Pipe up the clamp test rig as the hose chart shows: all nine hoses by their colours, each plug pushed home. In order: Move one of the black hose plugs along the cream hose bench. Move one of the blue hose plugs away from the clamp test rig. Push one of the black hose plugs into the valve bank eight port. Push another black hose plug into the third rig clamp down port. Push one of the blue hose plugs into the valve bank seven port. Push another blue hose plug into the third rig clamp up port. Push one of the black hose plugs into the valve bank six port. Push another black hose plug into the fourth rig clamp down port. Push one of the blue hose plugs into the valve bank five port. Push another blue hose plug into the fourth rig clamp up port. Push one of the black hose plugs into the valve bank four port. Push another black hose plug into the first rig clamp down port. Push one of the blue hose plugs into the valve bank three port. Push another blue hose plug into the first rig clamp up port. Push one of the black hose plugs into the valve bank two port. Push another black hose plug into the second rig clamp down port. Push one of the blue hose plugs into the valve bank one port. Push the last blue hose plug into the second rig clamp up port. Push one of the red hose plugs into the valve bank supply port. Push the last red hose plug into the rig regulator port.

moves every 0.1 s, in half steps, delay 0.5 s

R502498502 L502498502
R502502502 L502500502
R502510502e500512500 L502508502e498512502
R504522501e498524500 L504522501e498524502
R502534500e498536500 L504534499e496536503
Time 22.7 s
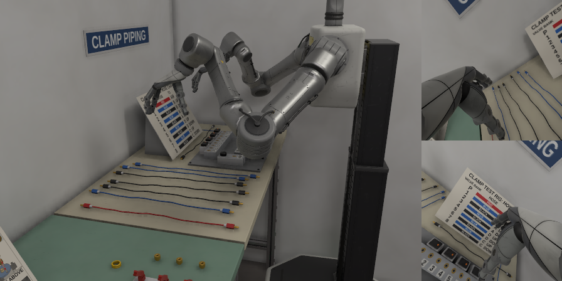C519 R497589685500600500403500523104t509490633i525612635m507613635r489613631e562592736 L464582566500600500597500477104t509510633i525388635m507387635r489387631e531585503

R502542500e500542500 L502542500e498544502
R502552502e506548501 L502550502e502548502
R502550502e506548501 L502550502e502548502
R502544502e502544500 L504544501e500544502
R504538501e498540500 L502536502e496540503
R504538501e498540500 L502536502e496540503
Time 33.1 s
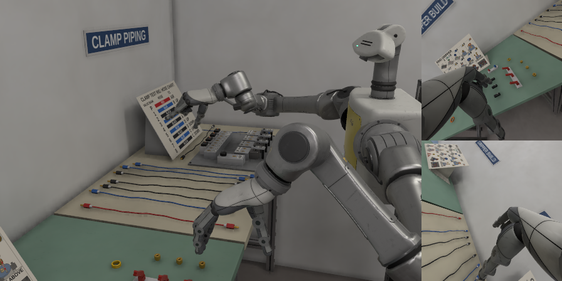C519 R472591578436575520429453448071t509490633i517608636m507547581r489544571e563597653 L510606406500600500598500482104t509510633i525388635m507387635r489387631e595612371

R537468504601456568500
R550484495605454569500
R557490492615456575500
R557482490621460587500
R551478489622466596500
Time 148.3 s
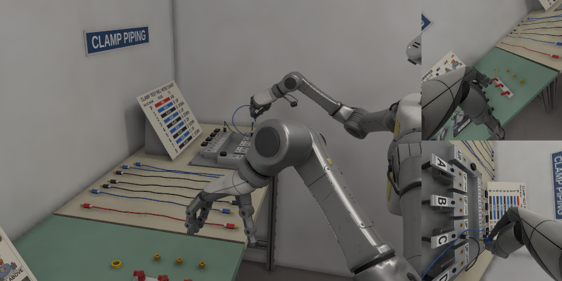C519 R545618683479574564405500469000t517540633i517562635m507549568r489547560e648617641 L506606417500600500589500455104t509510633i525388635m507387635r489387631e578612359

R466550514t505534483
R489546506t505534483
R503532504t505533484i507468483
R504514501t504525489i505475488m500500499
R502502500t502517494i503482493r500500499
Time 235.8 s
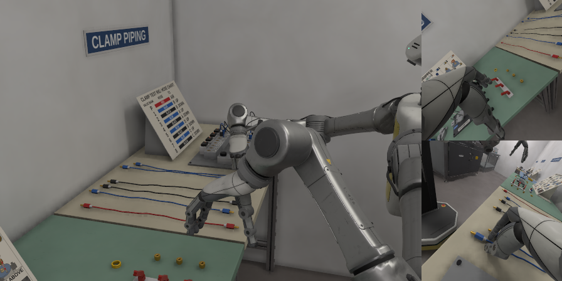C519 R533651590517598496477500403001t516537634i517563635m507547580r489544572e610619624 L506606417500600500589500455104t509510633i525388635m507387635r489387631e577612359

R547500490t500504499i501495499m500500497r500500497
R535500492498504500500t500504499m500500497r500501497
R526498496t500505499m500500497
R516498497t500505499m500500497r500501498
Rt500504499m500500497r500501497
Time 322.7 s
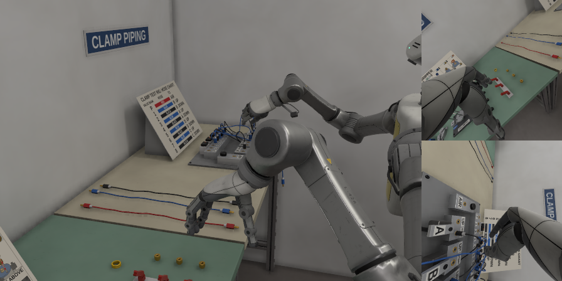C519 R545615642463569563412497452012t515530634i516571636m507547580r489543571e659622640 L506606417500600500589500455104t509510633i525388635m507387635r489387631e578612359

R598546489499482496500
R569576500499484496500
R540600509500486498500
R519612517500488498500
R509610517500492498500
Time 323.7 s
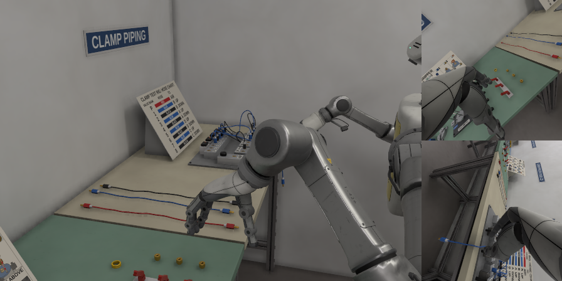C519 R587640637448571548432500426012t515530634i516571636m507547580r489543571e705638621 L506606417500600500589500455104t509510633i525388635m507387635r489387631e578612359

hold
R502500500
hold
hold
R500514498500500498500
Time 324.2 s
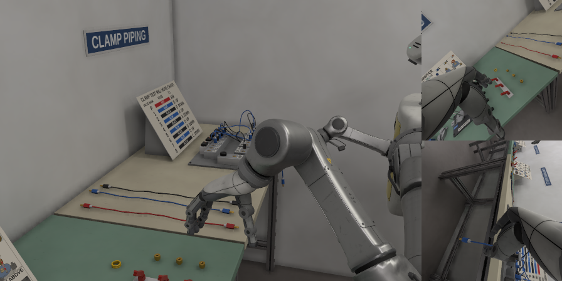C519 R588660639445570545436499423012t515530634i516571636m507547580r489543571e706646614 L506606417500600500589500455104t509510633i525388635m507387635r489387631e578612359

R496532499499500496500
R491546497497498494500
R491554495497498492500
R491560497497498492500
R488560500497498492500
R481550505497498494500
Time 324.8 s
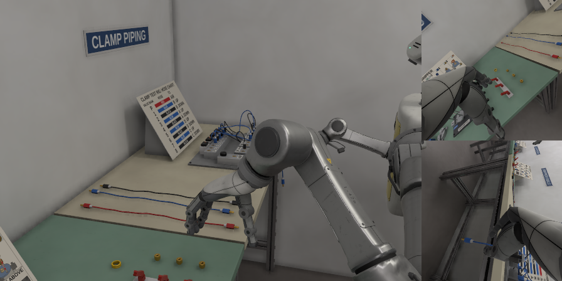C519 R588663639446571545436500423012t515530634i516571636m507547580r489543571e706647613 L506606417500600500589500455104t509510633i525388635m507387635r489387631e578612359

R474534513
R476518516500500498500
R480506516
R490500510
R495498505
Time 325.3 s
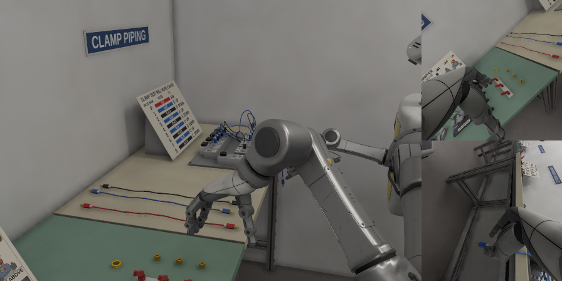C519 R584678639450576542438502422012t515530634i516571636m507547580r489543571e700651612 L506606417500600500589500455104t509510633i525388635m507387635r489387631e578612359

hold
hold
hold
Rt501504500i500496500
R500500502t501506500i500494500
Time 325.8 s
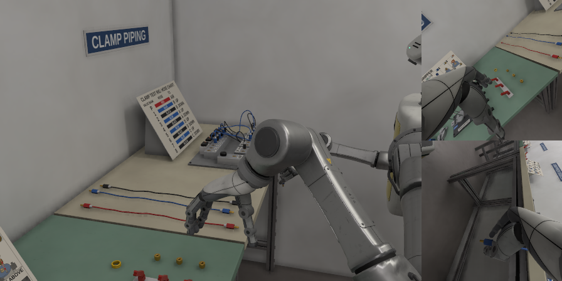C519 R579682642451577541438502422012t515530634i516571636m507547580r489543571e695651614 L506606417500600500589500455104t509510633i525388635m507387635r489387631e578612359

hold
Rt501505500i501494500
Rt501505500i501494500
Rt501505500i501494500
Rt501508497i501492497m500500499r500500499
Rt502521491i504478490m500500497r500500497
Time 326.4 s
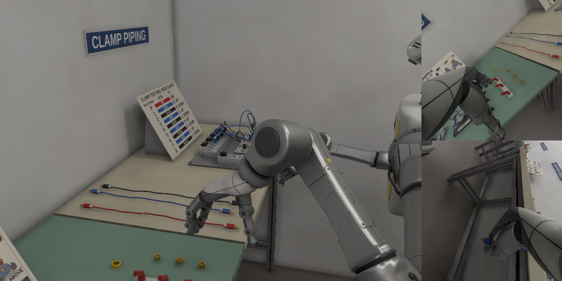C519 R579682643451577541438502422005t516536634i517566636m507547580r489543571e695652614 L506606417500600500589500455104t509510633i525388635m507387635r489387631e578612359

Rt504534483i507467482m500500496
Rt505536482i507466481r500500497
Rt504536482i506466481m500500497r500500497
Rt504536482m500500497r500500497
R502494500t504535482m500500497r500500497
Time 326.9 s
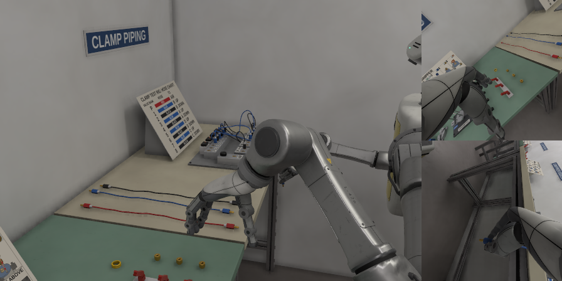C519 R579682643451577541438502422000t517538634i518562636m507547579r489543570e695652614 L506606417500600500589500455104t509510633i525388635m507387635r489387631e578612359

R506470499500502502500t504535483m500500497r500501497
R510444498501502504500t504535483i507465481m500500497r500501497
R513422496501500506500t504535483m500500497r500501497
R515408493503500508500t504535483m500500497r500501498
R515398491503502508500t504535483m500500497r500501498e516470520
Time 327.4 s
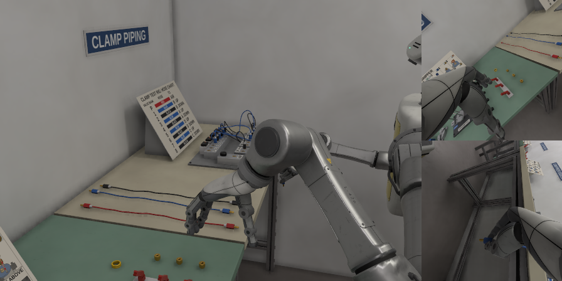C519 R579682643451577541438502422000t517539634i517562635m507548574r489543565e695651614 L506606417500600500589500455104t509510633i525388635m507387635r489387631e578612359

R512394490503506506500t504535483m500501497r500501499e510468523
R505394481503510506500t504535483r500502499
R495396472503514504500t504535483
R483398462500520502500t504535483
R472404456500524502500t504535483
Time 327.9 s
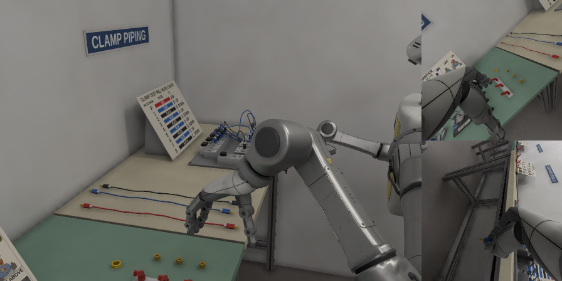C519 R582661642448573544437501423000t517539634i517562635m507548570r489545561e699645619 L506606417500600500589500455104t509510633i525388635m507387635r489387631e578612359

R456412457498526502500t504535483
R441420462498524502500t504535483
R421440475499520504500t504535483
R407460492497516507500t504535483
R399480505497510507500t504535483
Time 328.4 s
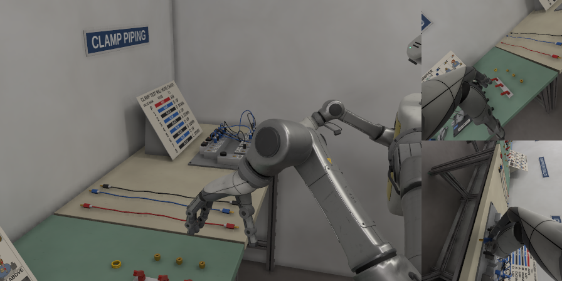C519 R579634634453571553425501433000t517539634i517562635m507549568r489547560e695634629 L506606417500600500589500455104t509510633i525388635m507387635r489387631e578611359

R397494512497506507500t504535483
R395504516497504507500t504535483
R400512518499504506500t504535483
R421532514t504535483
R446550507499502504500t504535483
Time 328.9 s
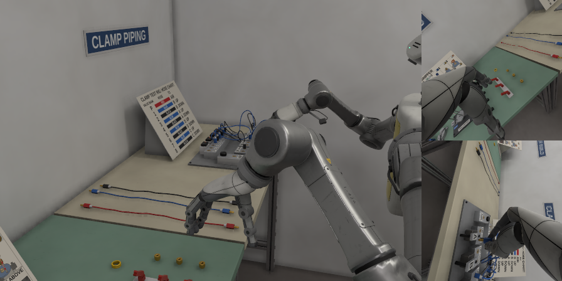C519 R557620630461570560415497448000t517539634i517562635m507549568r489547560e665628637 L506606417500600500589500455104t509510633i525388635m507387635r489387631e578611359

R474556504t504535483
R494550503t504535483
R504532501t504535483
R504514501t504535483
Rt504535483
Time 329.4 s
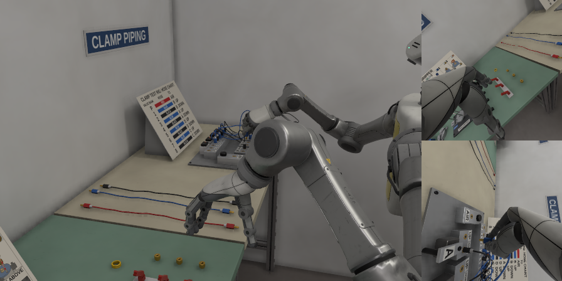C519 R534626634461570560413494451000t517539634i517562635m507549568r489547560e647633633 L506607417500600500589500455104t509510633i525388635m507387635r489387631e578612359

Rt504535483
Rt504535483
R502500502t504535483
Rt504535483e501496504
R502508500502498498500t504535483
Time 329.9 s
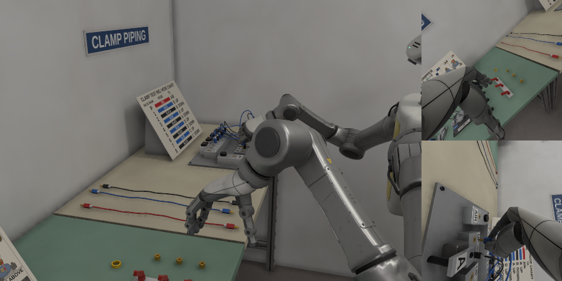C519 R533633634461570560413493451000t517539634i517562635m507549568r489547560e648637631 L506606417500600500589500455104t509510633i525388635m507387635r489387631e578612359

R504514499504496497500t504535483
R504516499502496498500t504535483
R502512502t504535483
R502510502t504535483
R502510500t504535483
Rt504535483
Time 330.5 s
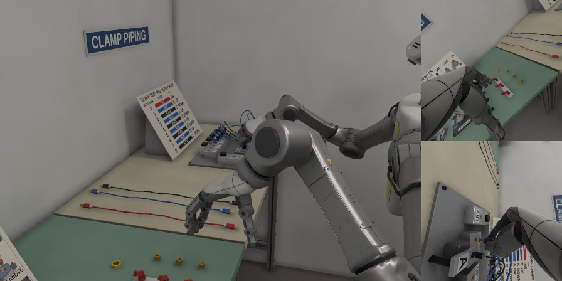C519 R533635634461569560414494450000t517539634i517562635m507549568r489547560e649637631 L506606417500600500589500455104t509510633i525388635m507387635r489387631e578612359

R502504502t504535483
R502504502t504535483
Rt504535483
Rt504535483
Rt504535483
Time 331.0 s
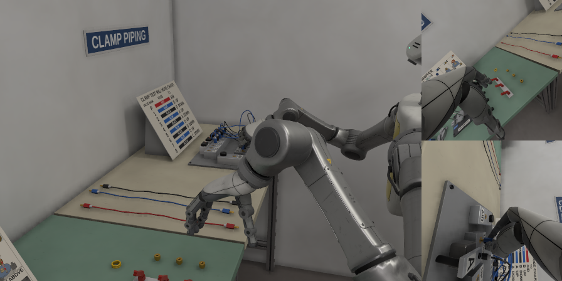C519 R533638634460570560414495449000t517539634i517562635m507549568r489547560e650638630 L506606417500600500589500455104t509510633i525388635m507387635r489387631e578612359

Rt504535483
R502508502t504535483
R502512502t504535483
R502518502t504535483
R502522502t504535483
R500524502t504535483
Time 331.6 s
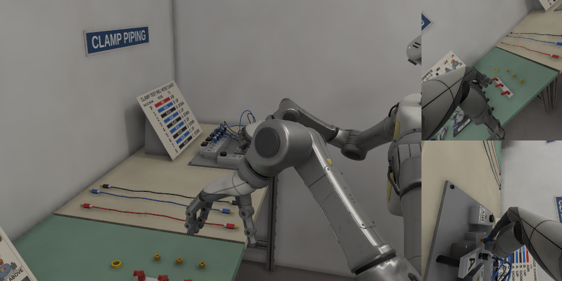C519 R533638634460570560414495449000t517539634i517562635m507549568r489547560e650638630 L506606417500600500589500455104t509510633i525388635m507387635r489387631e578612359

R501526504500500498500t504535483
Rt504535483
Rt504535483
Rt504535483
R501518504t504535483
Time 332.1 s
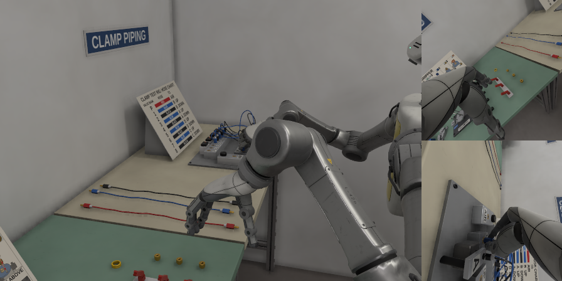C519 R533640634460569560414494449000t517539634i517562635m507549568r489547560e650639630 L506606417500600500589500455104t509510633i525388635m507387635r489387631e578612359

R500510502t504535483
R502502502t504535483
R502498502t504535483
R502496502t504535483
R502496500t504535483
R502496500t504535482
Rt504535482
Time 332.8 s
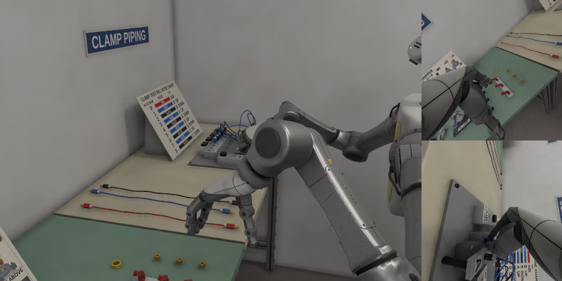C519 R533640634460569560414495449000t517539634i517562635m507549568r489547560e650639630 L506606417500600500589500455104t509510633i525388635m507387635r489387631e578612359

Rt504535482
Rt503527488i505473487
R502500502t501510497i502490497
R502502502t500499500i499500500
Ri500501500
Rt500499500
R502502502i500500499
Rt500498500i500502500
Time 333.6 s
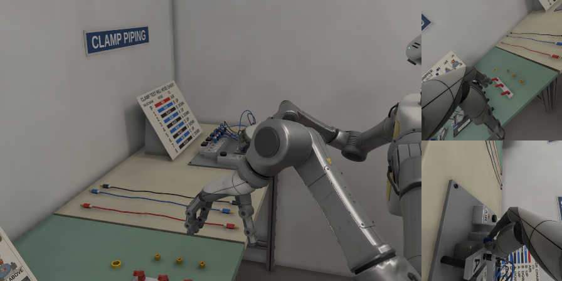C519 R533640634461570560414495449000t517539634i518562635m507549568r489547560e650639630 L506606417500600500589500455104t509510633i525388635m507387635r489387631e578612359

Rt499493500i499506500m500499503r500499503
Rt499491500i499508500m500499505r500497506
Rt499491500i499505500m500499508r500497507
Rt499492501m500500505r500498507
R508496497i500499500m500501504
R517480483t499494501m500500502r500500503
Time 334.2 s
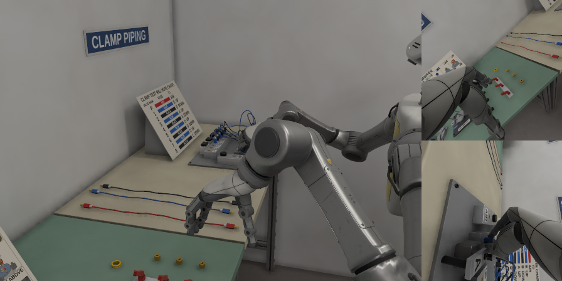C519 R533641634461570560414495449004t516537634i517565636m507549568r489547560e650639630 L506606417500600500589500455104t509510633i525388635m507387635r489387631e578612359

R527458467m499500502e502486510
R531432458t500499500m499500502r500500501e493474516
R529416454t501503500m500500502e477464518
R516408453497498494500t501504500m500500502
R503410447494494489500t501504500
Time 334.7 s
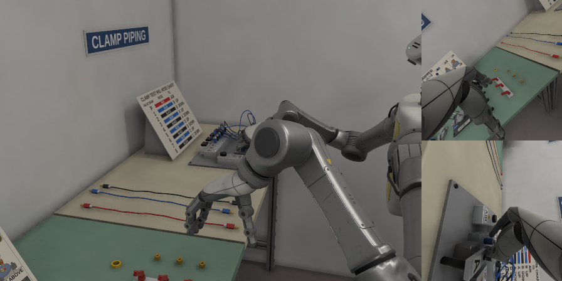C519 R533640633461570560414495449015t515528634i516571636m507548576r489543570e650639630 L506606417500600500589500455104t509510633i525388635m507387635r489387631e578612359

R488434431490490479500m500500502
R475462415487486472500
R470482410484484468500
R470494408482484469500
R470506410481482471500
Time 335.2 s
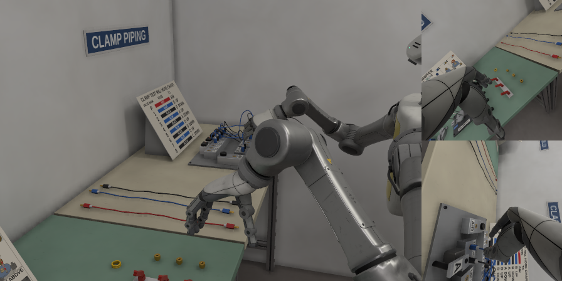C519 R539621622461571559415496448014t515529634i517571636m507548579r489543571e642629634 L506606417500600500589500455104t509510633i525388635m507387635r489387631e578612359

R468516412481482473500
R468524412481480473500
R470530410479480475500
R470536410478480477500
R470540412478480477500
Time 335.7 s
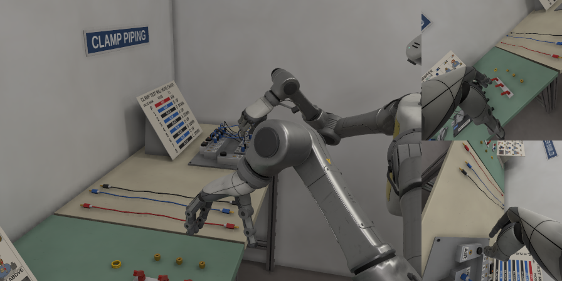C519 R532615599474586545423510437012t515530634i517571636m507547580r489543571e616619628 L506606417500600500589500455104t509510633i525388635m507387635r489387631e578612359

R469544414478480477500
R469546414476480480500
R470548412477480482500
R471546414477480482500
R472544420478480481500
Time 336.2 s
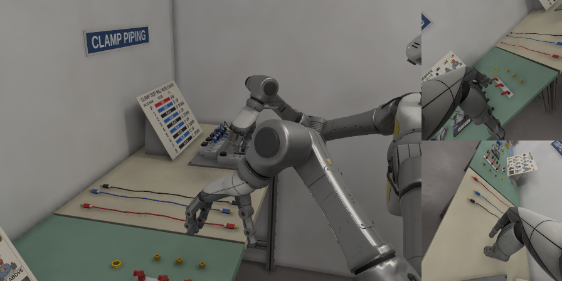C519 R524623574490596525439514422012t515531634i517571636m507547580r489543571e599621614 L506606417500600500589500455104t509510633i525388635m507387635r489387631e578612359

R475538429481482485500
R482530444484488489500e475494462
R489520461488492492500e482486481
R495510481493496497500e489486494
R499504492e494490501
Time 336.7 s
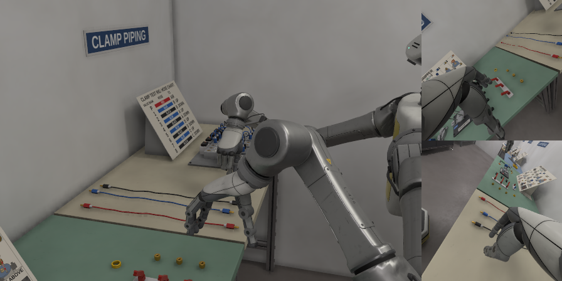C519 R516636550507600504457507410012t515531634i517571636m507547580r489543571e588624597 L506606417500600500589500455104t509510633i525388635m507387635r489387631e578612359

R502500500498500500500e496492503
hold
R502498502
hold
R502500500t501502500i500497500
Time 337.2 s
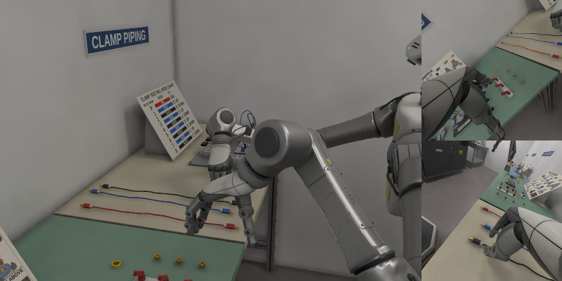C519 R512642538516598495466501406012t515531634i517571636m507547580r489543571e584622592 L506606417500600500589500455104t509510633i525388635m507387635r489387631e578612359

R502512500500496502500t501505500i500494500
R500524498500492502500e497498496
R500528498500492500500t501505500i501495500e498496498
R502526500500494500500t500501500e498498498
R502520502t500508498i501491498m500500498r500500499
R506514501t500501500i499499500m500499500r500500501
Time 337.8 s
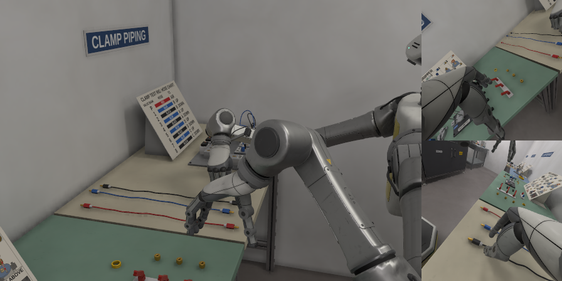C519 R512643538516598494466500406011t515532634i517569636m507547580r489543571e584622592 L506606417500600500589500455104t509510633i525388635m507387635r489387631e578612359

R519508495t500503499i500497499r500500501
R535502490t500498501i500504501m500500501r500500501
R551498487
R560498485
R566498482
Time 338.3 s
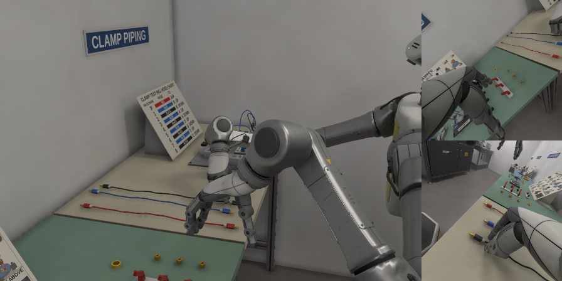C519 R511649538516599495471500404001t516537634i518562635m507548580r489543571e584622592 L506606417500600500589500455104t509510633i525388635m507387635r489387631e578612359

R568498482
R564498483
R554498484
R541498489
R529500493
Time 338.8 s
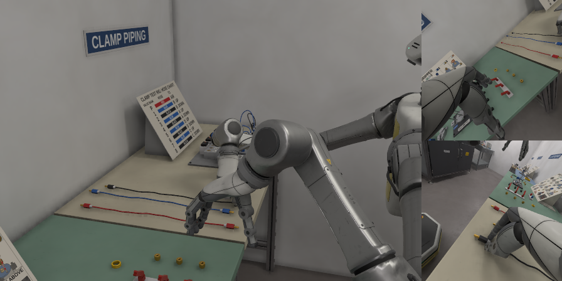C519 R522651534516599495471500404001t516538634i518563636m507547580r489543572e591629597 L506606417500600500589500455104t509510633i525388635m507387635r489387631e578612359

R518500497
R508498499
hold
hold
R502498502500500498500
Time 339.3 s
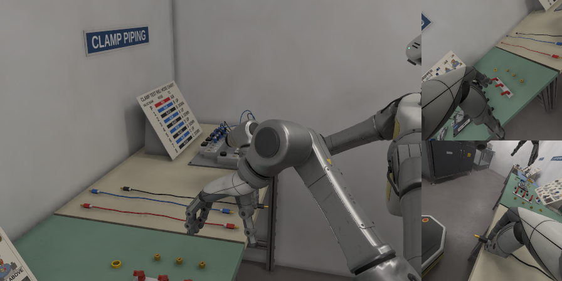C519 R535650530516599495471500404001t516538634i518563636m507547580r489543572e597634600 L506606417500600500589500455104t509510633i525388635m507387635r489387631e578612359

R502498500504502487500t499497500i499503500
R500500498510504474500t499493500i499507500
R499502496510504466500t499493500i499507500
R501506496510506466500
R506508497512506465500
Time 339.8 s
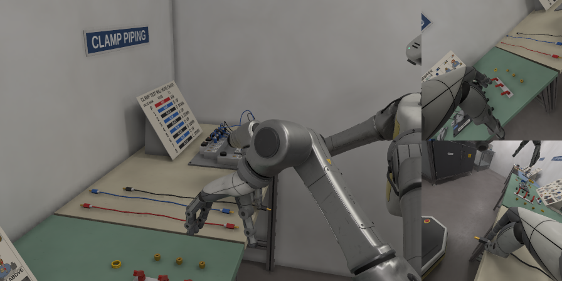C519 R537651530517599495471500404001t516538634i518563636m507547580r489543572e597635600 L506606417500600500589500455104t509510633i525388635m507387635r489387631e578612359

R508508497512506465500
R506506497511506468500
R504506497509506472500e474474480
R502504500507504481500
Re488480500
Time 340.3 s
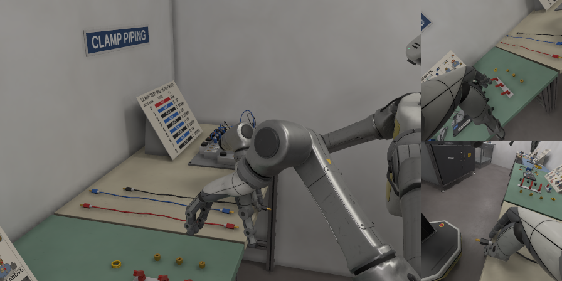C519 R538651529541591501469515406011t515531634i517570636m507547581r489543572e589629594 L506607417500600500589500455104t509510633i525388635m507387635r489387631e578612359

hold
hold
R502500500500500500500
hold
hold
